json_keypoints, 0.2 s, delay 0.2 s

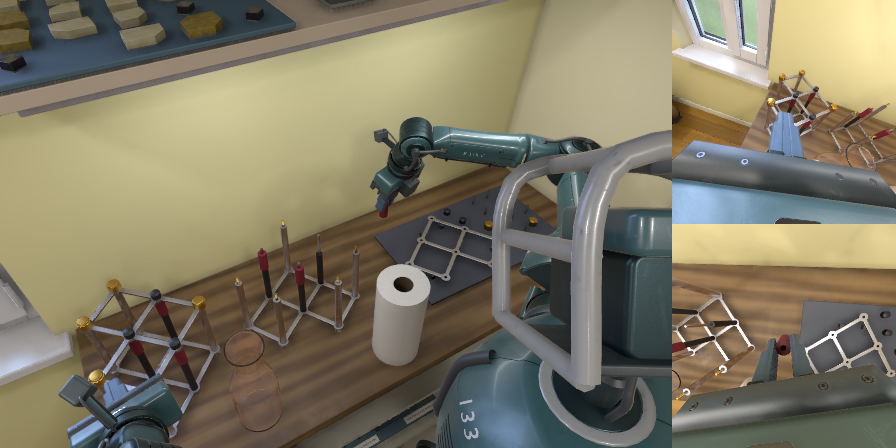R 454 -432 209, 29 -7 -96, -24 -97 0, 18. L 537 205 317, 82 -30 -49, -34 -94 1, 0. Base. Camera 123 308 906, 38 -62 -69, -85 -52 -1
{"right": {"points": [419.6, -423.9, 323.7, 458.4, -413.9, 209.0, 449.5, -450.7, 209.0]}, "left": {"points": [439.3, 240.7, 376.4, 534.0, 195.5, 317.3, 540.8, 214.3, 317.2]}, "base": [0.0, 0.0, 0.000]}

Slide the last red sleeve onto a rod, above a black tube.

{"right": {"points": [476.0, -339.3, 348.2, 513.9, -332.9, 233.6, 506.8, -361.5, 233.4]}}
